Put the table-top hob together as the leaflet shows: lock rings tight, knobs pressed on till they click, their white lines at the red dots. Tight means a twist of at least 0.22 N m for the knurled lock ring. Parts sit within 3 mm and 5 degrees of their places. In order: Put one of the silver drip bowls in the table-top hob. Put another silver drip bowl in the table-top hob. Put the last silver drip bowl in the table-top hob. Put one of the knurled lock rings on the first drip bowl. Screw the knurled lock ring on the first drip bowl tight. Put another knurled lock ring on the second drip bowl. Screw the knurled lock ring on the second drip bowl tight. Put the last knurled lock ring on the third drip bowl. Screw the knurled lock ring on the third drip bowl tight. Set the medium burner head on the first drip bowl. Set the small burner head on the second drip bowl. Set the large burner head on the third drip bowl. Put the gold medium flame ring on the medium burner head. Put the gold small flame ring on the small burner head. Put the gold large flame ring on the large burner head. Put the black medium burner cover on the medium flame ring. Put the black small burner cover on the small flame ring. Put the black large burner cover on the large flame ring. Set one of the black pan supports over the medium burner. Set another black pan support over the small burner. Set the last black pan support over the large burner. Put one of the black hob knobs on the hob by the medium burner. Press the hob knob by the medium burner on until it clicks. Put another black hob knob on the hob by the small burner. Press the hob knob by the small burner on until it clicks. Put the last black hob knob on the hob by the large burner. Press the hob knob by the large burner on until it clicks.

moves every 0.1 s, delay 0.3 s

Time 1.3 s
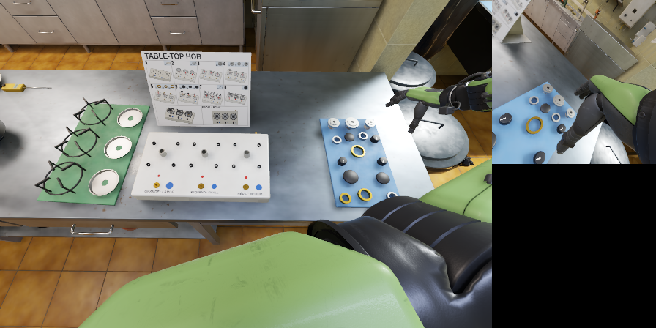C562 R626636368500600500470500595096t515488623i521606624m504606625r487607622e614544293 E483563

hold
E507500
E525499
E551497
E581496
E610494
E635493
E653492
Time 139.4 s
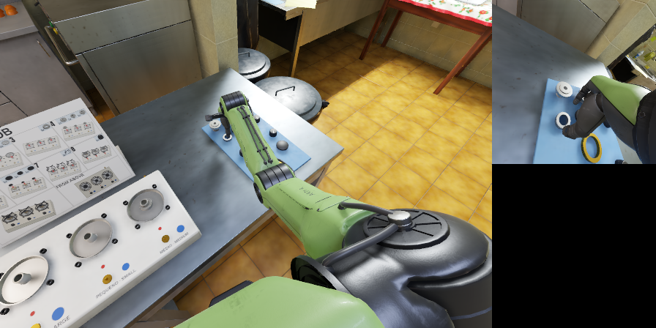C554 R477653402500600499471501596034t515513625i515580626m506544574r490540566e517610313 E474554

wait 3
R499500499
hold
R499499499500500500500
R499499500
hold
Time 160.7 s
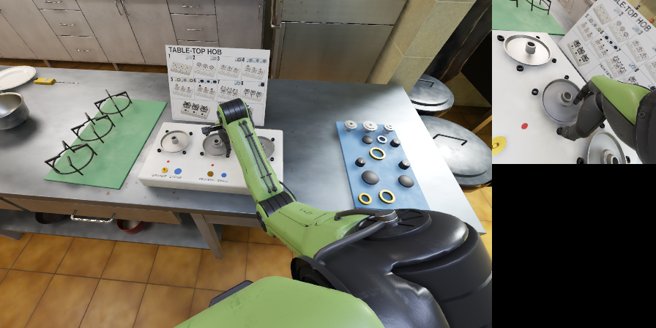C554 R477645379504599489464512593035t515511625i515579625m507543574r490540566e517619302 E474554

hold
hold
hold
hold
hold
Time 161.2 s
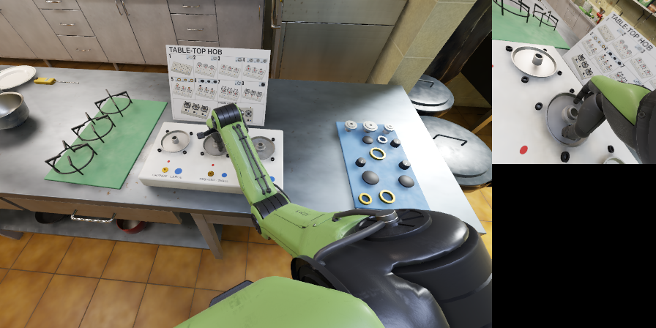C554 R471647381500600500457500590037t515511625i515582625m507543574r490540566e515621299 E474554

hold
hold
R492497490494495497500
R486495482489492494500
R494496486492496496500
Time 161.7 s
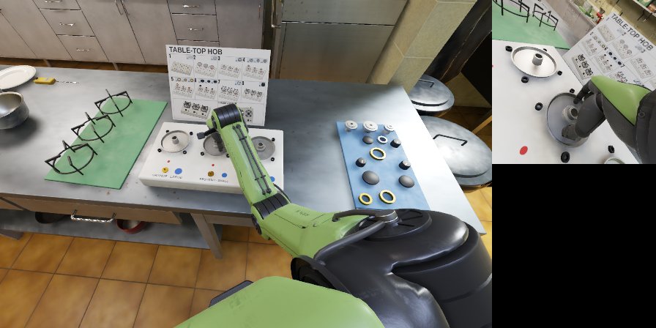C554 R471647380500600500457501590037t515511625i515582625m507543574r490540566e516621298 E474554

R509499493497503498500
R522500497499508500500
R528499499500510500500
R528500500500510499500
R523501501499508499500i499485501
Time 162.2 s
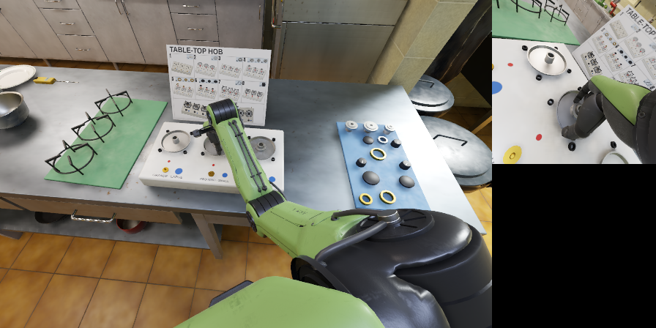C554 R472645375505599489456512589041t515511625i517590625m507543574r490540566e515620299 E474554

R506500509i501484501
R490500518501499500500i501493500
R478503515506494502500i500501500
R476505506511492504500i500504500
R485503500509494504500
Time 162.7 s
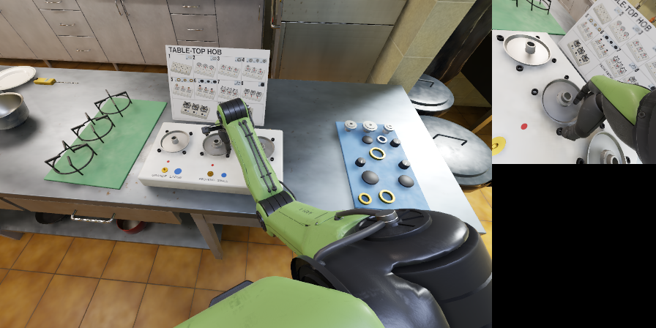C554 R477646379504599489464512593035t515511625i515578626m507543574r490540566e517619302 E474554

hold
hold
hold
hold
hold
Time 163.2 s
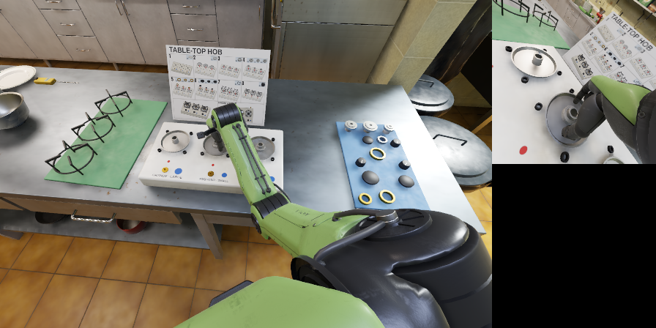C554 R471647381500600500457501590037t515511625i515582626m507543574r490540566e515621299 E474554

hold
hold
Rt500504500i500496500
Rt500505500i500495500
Ri500495500
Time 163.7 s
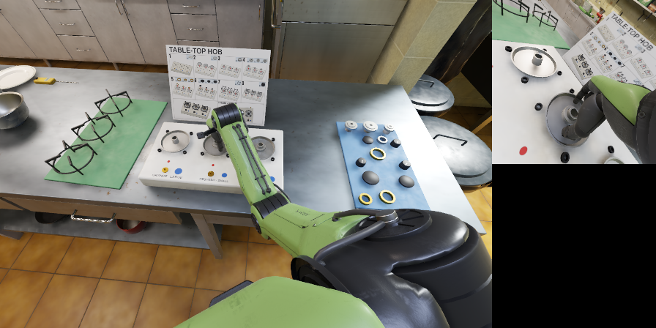C554 R471647381500600499457501590037t515511625i515582626m507543574r490540566e515621299 E474554

Rt500504500i500495500
Rt500504500i500495500
Rt500504500i500495500
Rt500504500i500495500
Rt500505500i500495500
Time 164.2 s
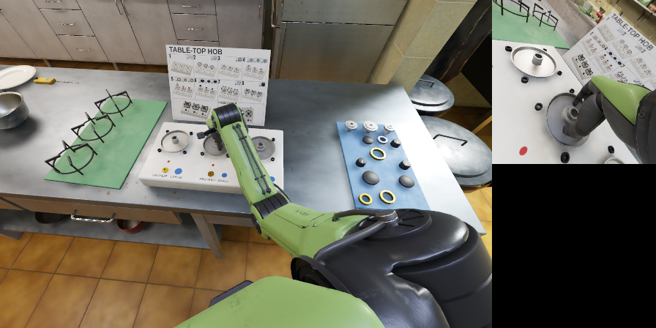C554 R471647381500600499457501590027t515517625i515575626m507543574r490540566e515621299 E474554

Rt500505500i500495500
Rt500503499i500497499
Rt500509498i501490498m500500498r500501499
Rt501516496i502484496m500500497r500500497
Rt501518496i502483495m500500497
Rt501519496i502482495m500500497r500500497
Rm500500497r500500497
Rm500500497
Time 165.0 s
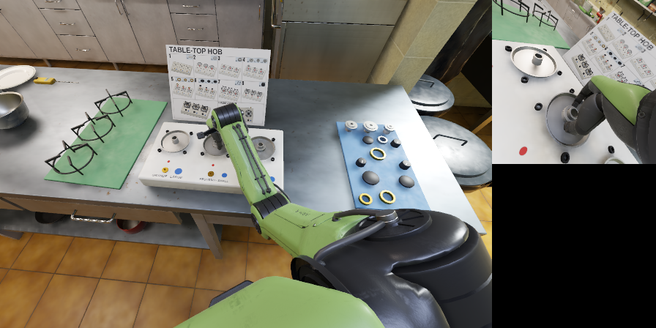C554 R471647380500600499457501590020t516521624i515569625m507543572r490540564e516621298 E474554

Rm500500497r500501497
hold
Rm500500497r500501497
hold
Rm500500497r500501498
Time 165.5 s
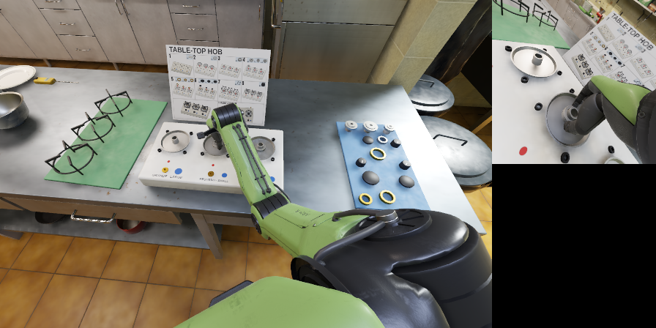C554 R471647380500600499457501590020t516521625i515569625m507543568r490541559e516621298 E474554

hold
hold
Rt500510498i501491498m500500502r500499501
Rt500496500i500504500m500500503r500499503
Rt498495500i502505500m500500504
Rt492497500i508503500m500500503r500500503
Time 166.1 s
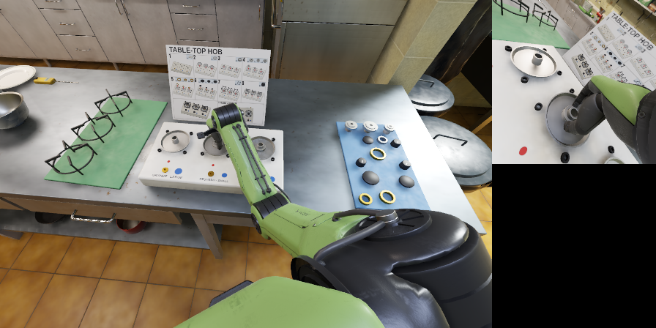C554 R471647381500600499457501590020t516521625i515569625m507543564r490542557e516621298 E474554

Rt485502500i514498500m500500503
Rt483507500i516493500r500500502
Rt488508500i511492500m500500502
Rt499511500i502490499
Rt509516499i494485496r500499501
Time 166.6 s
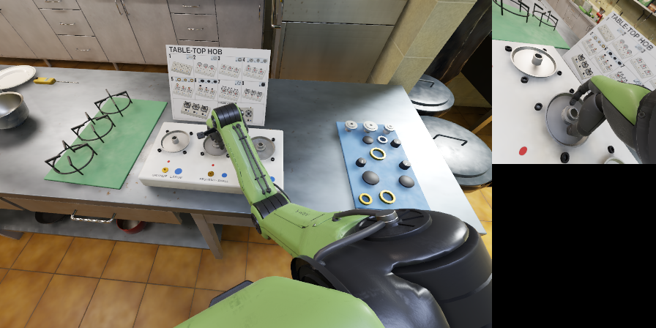C554 R471647381500600499457501590022t501520625i529570625m507543569r490541561e515621299 E474554

Rt513518498i491482494m500500501
Rt515512499i492486495
Rr500500501
Rt515512498i491487495
Rt515513497i491486494
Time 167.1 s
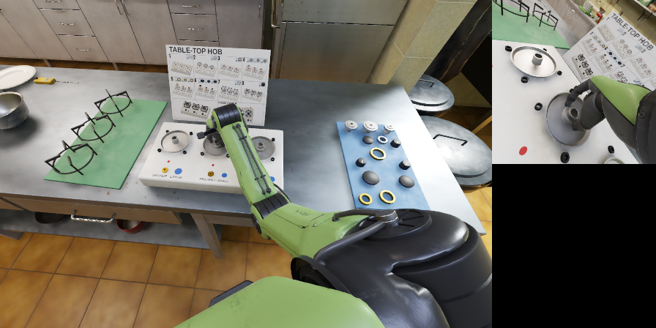C554 R471647380500600499457501590009t500528625i532562625m507543571r490540562e515621298 E474554

Rt515515496i491486494
R500500499t515516496i492485494m500500501
Rt514518495i493484494
Rt513519495i495483495
hold
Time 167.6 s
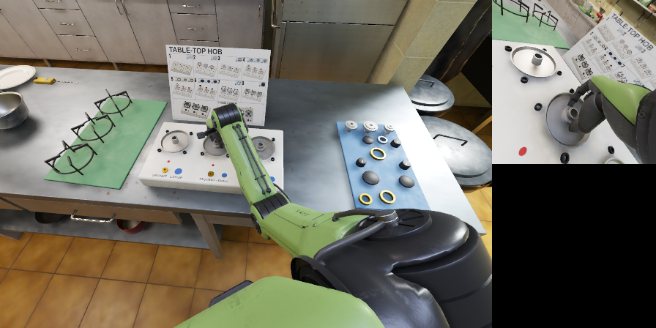C554 R471647380500600499457501590017t508523625i523566625m507543571r490540563e515621298 E474554

Rt503499500i498502500
Rt500495500i499504500
Ri500505500
Rt495497500i505503500
Rt488501500i512499500
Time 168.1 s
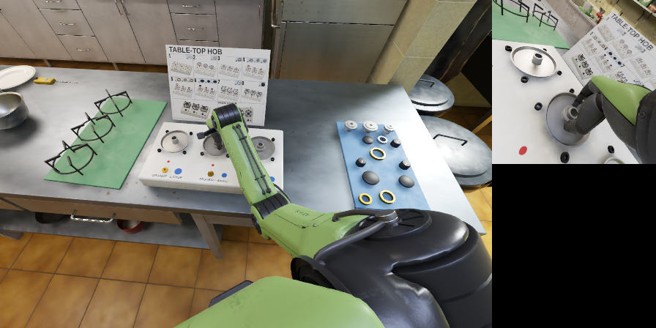C554 R470647380500600499457501590022t516520625i515570625m507543572r490540563e515621298 E474554

Rt483505500i516495500
Rt484507500i514493500
Rt494510499i506491499
Rt506515499i497486497
Rt512518498i491482495
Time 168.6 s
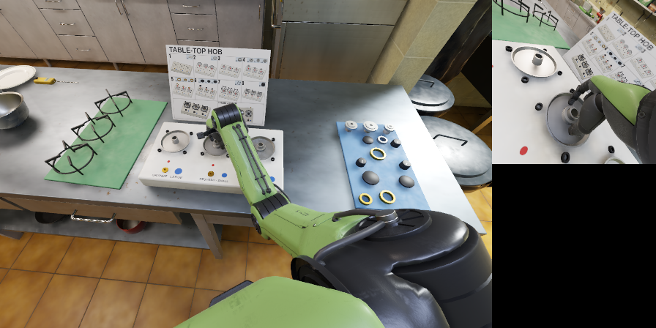C554 R471647380500600499457501590020t498521625i531569626m507543572r490540563e515621298 E474554

Rt515512500
Rt515512499i492486495
Rt515512499i491486495
Rt515513497
Rt515515496i491486494
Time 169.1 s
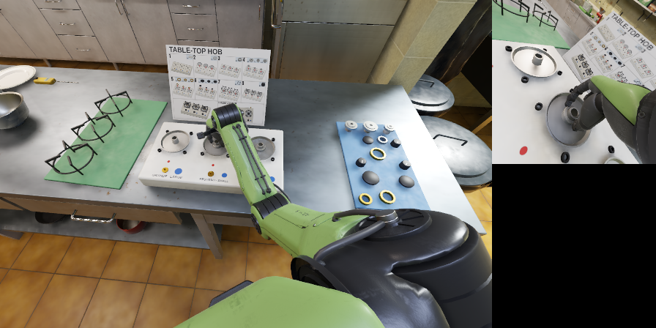C554 R471647380500600499457501590011t500527625i531562625m507543572r490540563e515621298 E474554

Rt515516496i492486494
Rt514517495i492485494
Rt513519495i494484494
Rt511519495
Rt503499500i496501500
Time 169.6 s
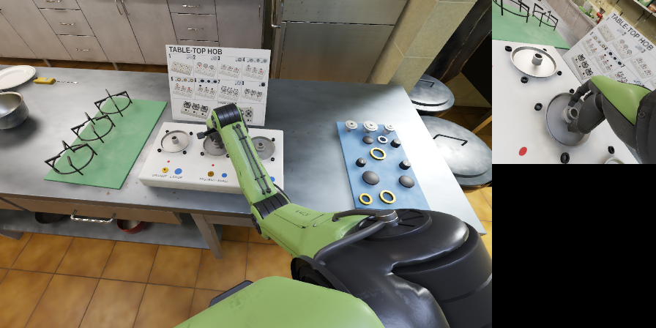C554 R470647380500600499457501590018t510522625i521567625m507543572r490540563e515621298 E474554

Rt501497499i498503500
Rt500495499i499505500
Rt498497500i503503500
Rt491499500i509501500
Rt484504500i515496500
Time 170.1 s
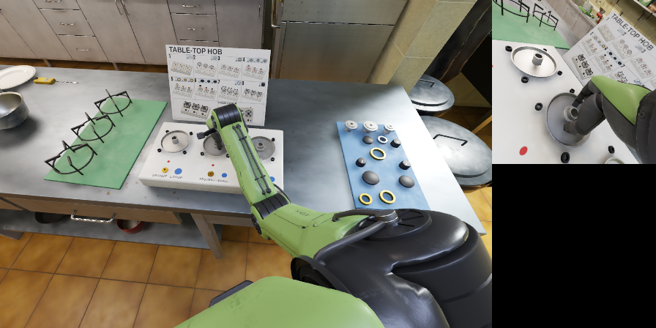C554 R471647380500600499457501590023t516519624i515571625m507543572r490540563e516621298 E474554

Rt483507500i516493500
Rt490509500i510492500
Rt501512500i500489498
Rt510517499i492484496
Rt512518498i490483495
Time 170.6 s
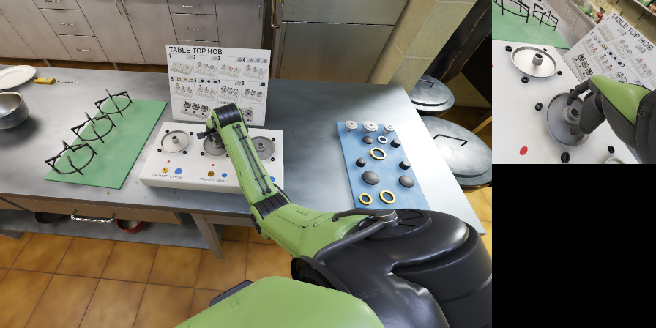C554 R471647380500600499457501590017t497523625i533566625m507543572r490540563e516621298 E474554

Rt515512499i492486495
Ri492486495
Rt515512498
Rt515514497i492486494
Rt515515496i491485494
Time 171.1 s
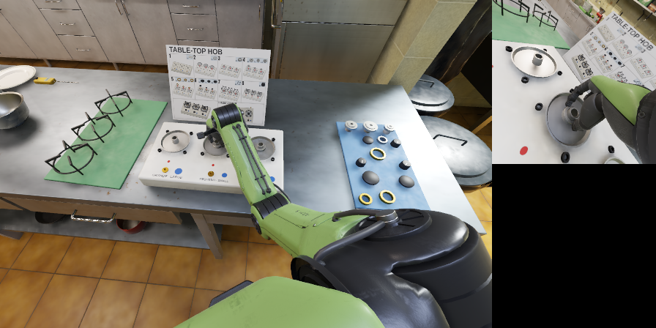C554 R471647380500600499457501590012t501527625i530563625m507543572r490540563e516621298 E474554

Rt515517496
Rt514518495i493484494
Rt512519495
Ri497482495
Rt503499500i497502500
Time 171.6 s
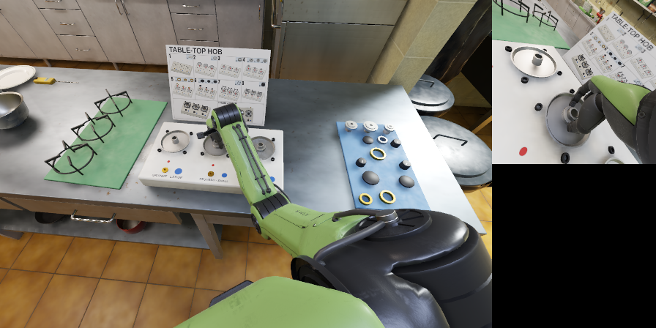C554 R470647380500600499457501590019t510522625i520567626m507543572r490540563e515621298 E474554

Rt501496500i499504500
Rt498495500i501504500
Rt493497500i506502500
Rt486502500i513498500
Rt483506500i517494500
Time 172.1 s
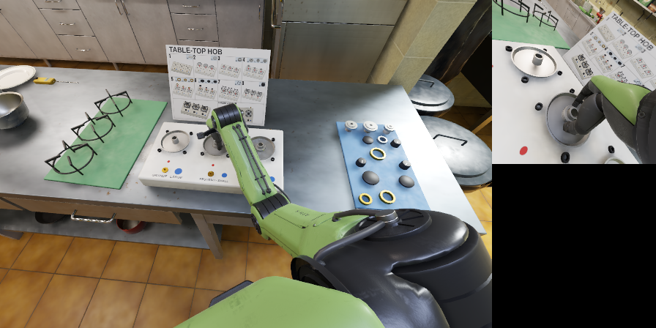C554 R471647380500600499457501590025t516518625i515572625m507543572r490540563e516621298 E474554

Rt487509499i513492499
Rt497511500i504490499
Rt507515499i495486497
Rt512518498i491483495
Rt515512499
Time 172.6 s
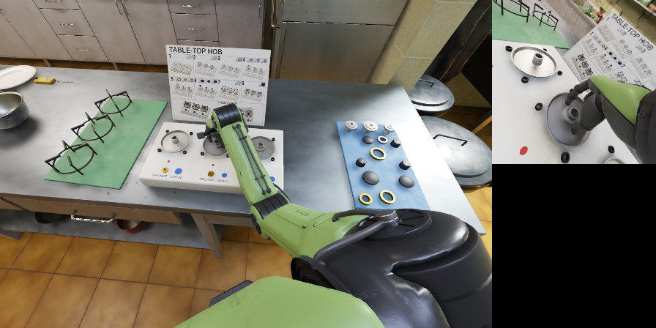C554 R471647380500600499457501590016t497524625i534566625m507543572r490540563e515621298 E474554

Ri491486495
Rt515512498
Rt514513497i490486494
Rt515515496
Rt515516496i492485494
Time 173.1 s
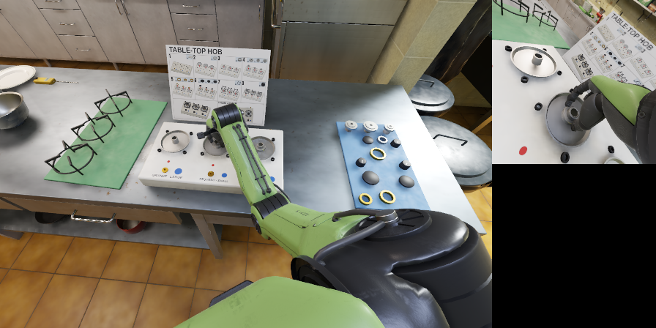C554 R471647380500600499457501590012t502526625i529563625m507543572r490540563e515621298 E474554

Rt514518495i493485494
Rt513519495
Rt512520495i497483495
Rt505499500i496501500
Rt504496500i497504500
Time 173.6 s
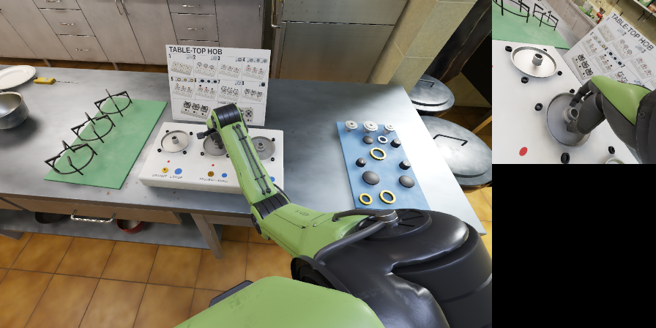C554 R470647380500600499456501590018t511522625i518568625m507543572r490540563e515621298 E474554

Rt503495500i499505500
Rt497496500i503503500
Rt489500500i510500500
Rt483505500i515495500
Rt484508500i515493500
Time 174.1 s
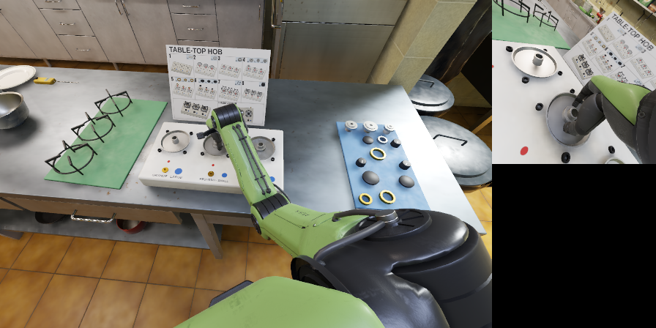C554 R471647380500600499457501590026t515517625i516573625m507543572r490540563e515621298 E474554

Rt492509500i508492500
Rt504513499i499488498
Rt511518498i492483495
Rt513517497i491483494
Rt515512499i492486495
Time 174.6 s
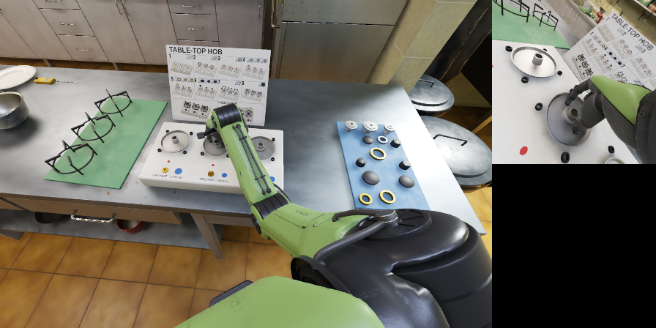C554 R471647380500600499457501590011t498527625i533563625m507543572r490540563e516621298 E474554

Rt515512499i492486495
Rt515513498i491486495
Rt516513497i491486494
Rt517514496i491486494
Rt517515496i491485494
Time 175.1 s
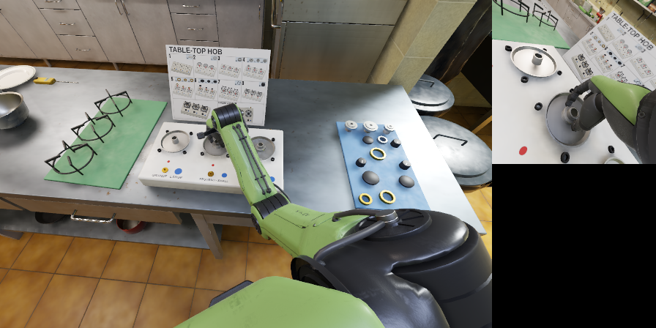C554 R470647380500600499457501590011t501527625i530563625m507543572r490540563e515621298 E474554

Rt517517496
Rt517518496i495484495
hold
Rt510497500i496504500
Rt509494500i497506500
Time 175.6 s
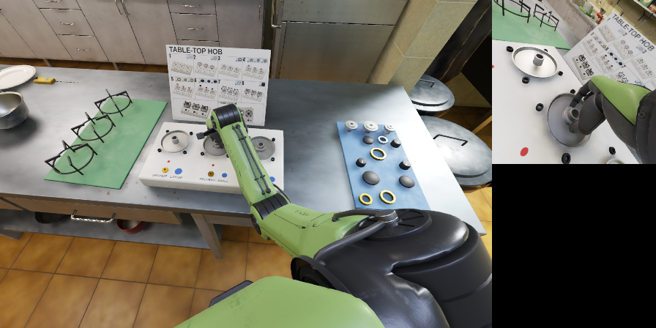C554 R470647380500600499456501590017t505523624i519566625m507543572r490540563e515621298 E474554

Rt505495500i499506500
Rt494498500i507502500
Rt486503500i514497500
Rt483507500i516493500
Rt489508500i511492499
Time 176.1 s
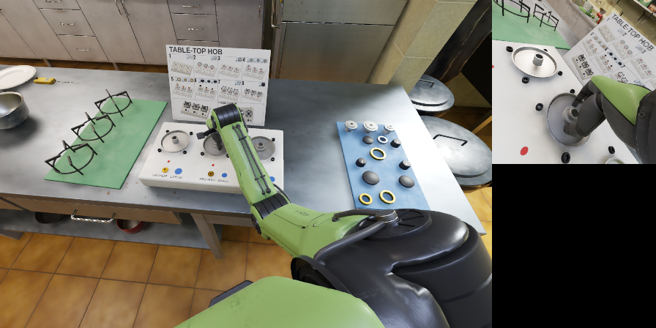C554 R470647380500600499456501590026t513517624i518573626m507543572r490540563e515621298 E474554

Rt499511500i502490498
Rt509516500i494485497
Rt512518498i490483495
Rt515512499i492486496
Ri492486495
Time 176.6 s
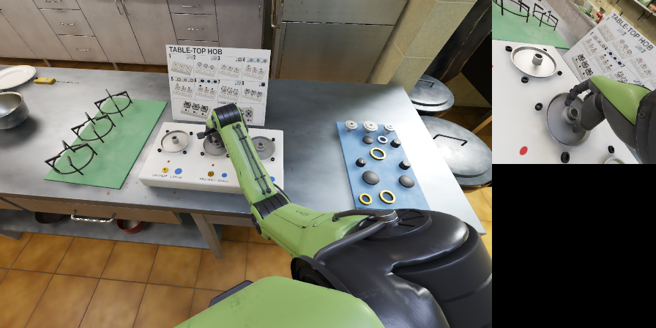C554 R471647380500600499457501590010t499528625i532562625m507543572r490540563e516621298 E474554

Rt515512499i492486495
Rt516513498i491486495
Rt517514497i491486494
Rt519514496i492486494
Rt521515496i493486494
